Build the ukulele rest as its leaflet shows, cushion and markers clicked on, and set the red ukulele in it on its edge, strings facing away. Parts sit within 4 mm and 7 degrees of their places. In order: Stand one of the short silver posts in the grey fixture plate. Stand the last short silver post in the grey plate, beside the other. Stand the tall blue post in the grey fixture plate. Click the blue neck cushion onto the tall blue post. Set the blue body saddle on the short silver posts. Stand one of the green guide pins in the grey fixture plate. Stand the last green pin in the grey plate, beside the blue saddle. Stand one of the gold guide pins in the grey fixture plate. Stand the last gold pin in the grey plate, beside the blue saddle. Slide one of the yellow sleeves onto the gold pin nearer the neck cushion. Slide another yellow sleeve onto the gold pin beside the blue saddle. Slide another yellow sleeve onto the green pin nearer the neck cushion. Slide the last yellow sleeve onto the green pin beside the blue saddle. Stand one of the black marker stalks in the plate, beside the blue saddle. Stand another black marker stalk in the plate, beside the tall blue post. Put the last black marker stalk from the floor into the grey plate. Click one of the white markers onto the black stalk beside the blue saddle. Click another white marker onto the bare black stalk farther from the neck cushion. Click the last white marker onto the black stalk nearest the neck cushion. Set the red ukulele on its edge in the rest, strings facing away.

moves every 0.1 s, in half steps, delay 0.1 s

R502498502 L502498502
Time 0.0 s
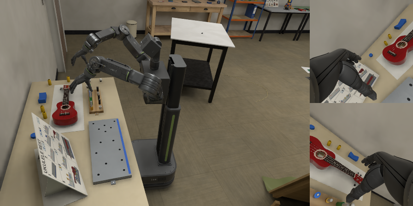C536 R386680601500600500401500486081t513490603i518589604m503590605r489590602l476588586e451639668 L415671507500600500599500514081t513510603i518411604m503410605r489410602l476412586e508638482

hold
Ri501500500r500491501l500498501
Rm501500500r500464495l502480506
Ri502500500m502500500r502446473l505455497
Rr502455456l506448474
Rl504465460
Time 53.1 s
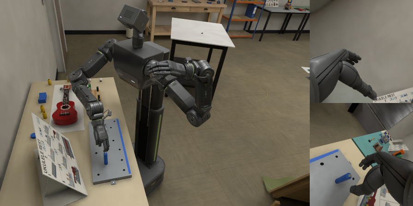C536 R452713449495600493550497413054t513506604i520573605m505573606r492534552l482533547e401669534 L510602444415553503549575545081t513510603i518411604m503410605r489410602l476412586e571668467

R412430575502520498500r500500502l500500501
R404440578502520498500l500500501
R398452576502522498500l500500501e429474583
R394462575504522499500r500500501l501500501e437474585
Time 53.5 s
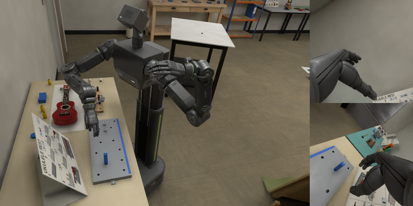C536 R438699461496600494540497408055t513505604i520573605m505573605r492534555l482533548e387664545 L510602444415553503549575545081t513510603i518411604m503410605r489410602l476412586e571668467

R390470573504524499500e444478588
R386476572503524497500l501500501e451482594
R381482569503524497500l500500501
R378486564502524498500
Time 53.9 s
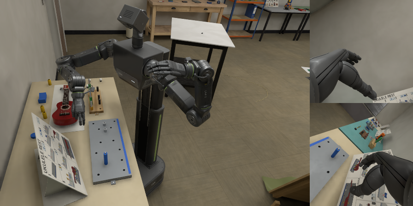C536 R419693473496600496526497404055t513505604i520573605m505573605r492534555l482533549e376660561 L510602444415553503549575545081t513510603i518411604m503410605r489410602l476412586e571668467

R377494560502524498500
R376498555502524498500
R373504550502524498500
R372506544502524498500
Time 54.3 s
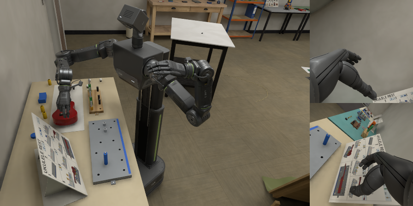C536 R397692483497600497512498401055t513505604i520573605m505573605r492534556l482533550e371658578 L510602444415553503549575545081t513510603i518411604m503410605r489410602l476412586e571668467

R373514540502524498500
R372518536502524498500e497494544
R372526532500522500500e498494530
R371532528500522500500
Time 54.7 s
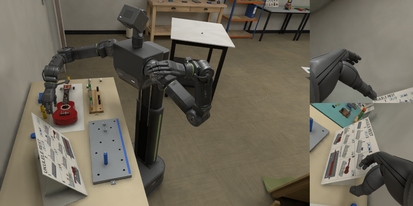C536 R375694490499600499498499400055t513505604i520573605m505573605r492534556l482533550e370657588 L510602444415553503549575545081t513510603i518411604m503410605r489410602l476412586e571668467

R375542522500522500500
R380552517500522500500
R389566513500520500500
R402582510500518500500
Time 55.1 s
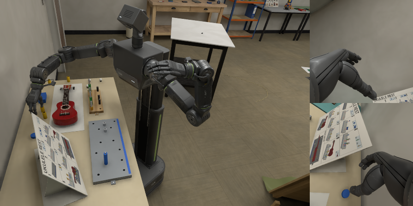C536 R352701494500600499484499401055t513505604i520573605m505573605r492534556l482533550e370658590 L510602444415553503549575545081t513510603i518411604m503410605r489410602l476412586e571668467

R427600505500514500500
R454614504
R479622502500504502500
R494622501
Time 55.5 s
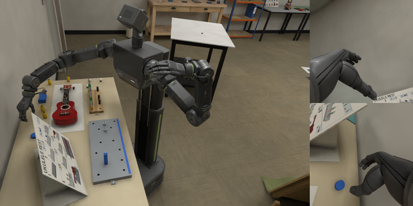C536 R338717495501600500476500403055t513505604i520573605m505573605r492534556l482533550e372664585 L509602444415553503549575545081t513510603i518411604m503410605r489410602l476412586e571668467

R502612500e521544468
R504596501
R504570501
R502550500
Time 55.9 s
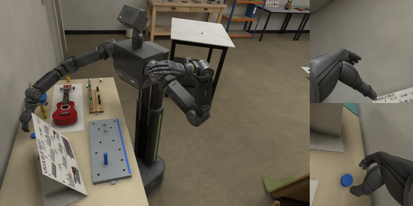C536 R337737495501600500475500403055t513505604i520573605m505573605r492534556l482533550e376672580 L510602444415553503549575545081t513510603i518411604m503410605r489410602l476412586e571668467

R502526500
R502512502
hold
hold
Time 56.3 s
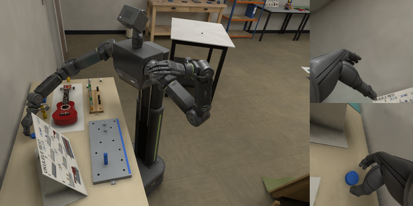C536 R337744495500600500475500403055t513505604i520573605m505573605r492534556l482533550e378675577 L510602444415553503549575545081t513510603i518411604m503410605r489410602l476412586e571668467

hold
hold
hold
R502498500
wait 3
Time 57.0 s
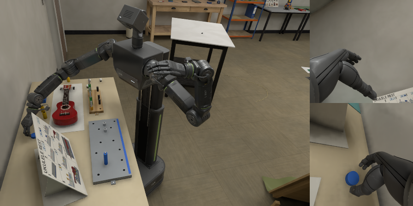C536 R337744494500600500475500403055t513505604i520573605m505573605r492534556l482533550e378675577 L510602444415553503549575545081t513510603i518411604m503410605r489410602l476412586e571668467

R502516502
R501532504
R501540504
R501534504
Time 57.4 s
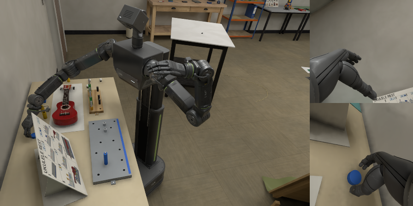C536 R337747495500600500475500403055t513505604i520573605m505573605r492534556l482533550e378677576 L510602444415553503549575545081t513510603i518411604m503410605r489410602l476412586e571668467

R502522502
hold
hold
hold
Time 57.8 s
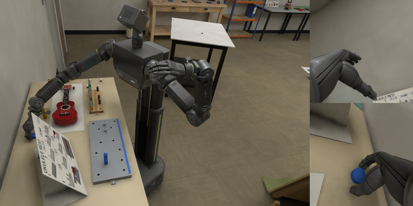C536 R337751495500600500475500403055t513505604i520573605m505573605r492534556l482533550e380679574 L510602444415553503549575545081t513510603i518411604m503410605r489410602l476412586e571668467

Rt500504501i500498500m500497500
Rt500507501i500495500m500495500
Rm500495500
Ri500495500m500495500
Rt500504500i500495500m500495500
Ri500495500m500495500
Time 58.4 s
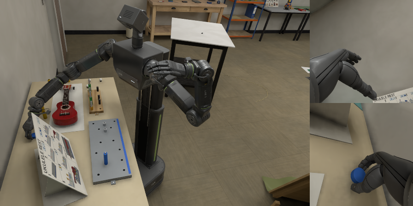C536 R337751494500600500475500403043t513512605i520568605m505567605r492534556l482533550e380679574 L510602444415553503549575545081t513510603i518411604m503410605r489410602l476412586e571668467

Rt500503500i500495500m500495500
Rt500504500i500495500m500495500
Rt500505500i500495500m500495500
Rt500501500i500499500m500499500
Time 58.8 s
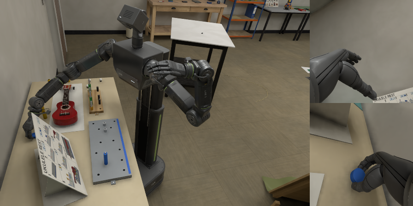C536 R337751494500600500475500403034t513515605i520562606m505561606r492534556l482533550e380679574 L510602444415553503549575545081t513510603i518411604m503410605r489410602l476412586e571668467

Rt501514497i499494499m500493498r500500499l500500499
Rt502528491i499487496m499487495r500500497l500500498
R502494502t503537485i498482494m499482492l501500498
R500476502t503535486i498482494l501500498
R502450502t503535486i498480494m500480492r500500498l501500498
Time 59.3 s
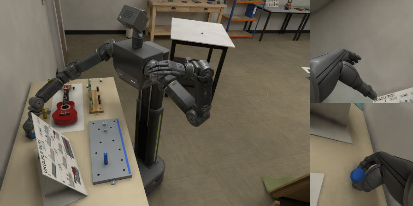C536 R337751495500600500475500403030t513518604i520560605m505560605r492534553l482533548e380679574 L510602444415553503549575545081t513510603i518411604m503410605r489410602l476412586e571668467

R503418503r500500498
R509394504r500500498l500500498
R520378502500496500500e468442546
R536374502500494500500t505536485r500500498l500500498
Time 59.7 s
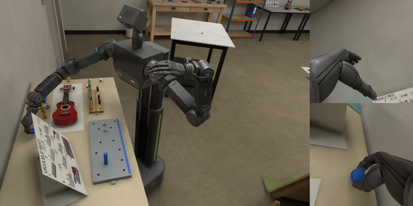C536 R337739494500600500475500403029t512518605i522559605m507560605r492534551l483533546e376674580 L510602444415553503549575545081t513510603i518411604m503410605r489410602l476412586e571668467

R555378500500490500500
R570384499500488498500
R582392497500486498500i496482494r500501498l500501499
R593400495500484498500
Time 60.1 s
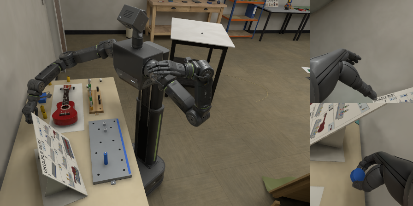C536 R346718494499600499480499402029t512518605i522559605m507560605r492534549l482533545e372664588 L510602444415553503549575545081t513510603i518411604m503410605r489410602l476412586e571668467

R602410491500482498500
R609420487500480498500
R614426481502480498500t506536484r499501499l500501499
R617434478502478498500e496480471
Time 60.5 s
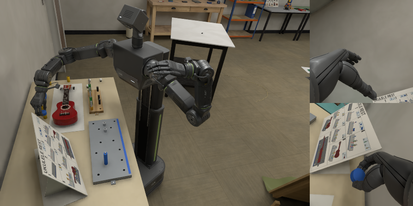C536 R363702492499600499490499401029t513518605i521559605m507559605r492535548l482534544e370659590 L510602444415553503549575545081t513510603i518411604m503410605r489410602l476412586e571668467

R620440475500478498500e497478458
R623448471500476498500
R624454465500476498500
R625460461500476498500
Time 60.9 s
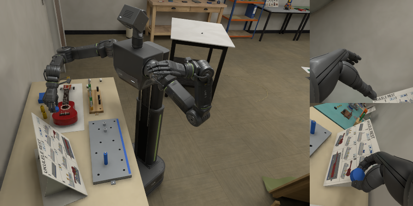C536 R383691488499600500503500400029t515517604i521559605m507559605r491535547l482535543e370656584 L510602444415553503549575545081t513510603i518411604m503410605r489410602l476412586e571668467

R624466457500478498500
R623472453500476498500
R621478448500476500500
R619484442498476500500t503536485m498482493r500501500
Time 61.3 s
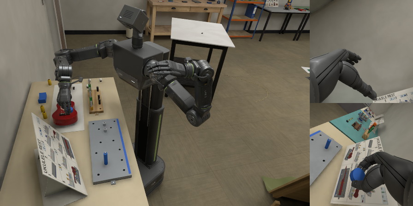C536 R405685480500600501517501401029t515517604i521559605m507559605r491535547l482535543e372655570 L510602444415553503549575545081t513510603i518411604m503410605r489410602l476412586e571668467

R617492439498476500500e541494402
R614498434498476500500
R613506432498476500500
R610514427498478500500
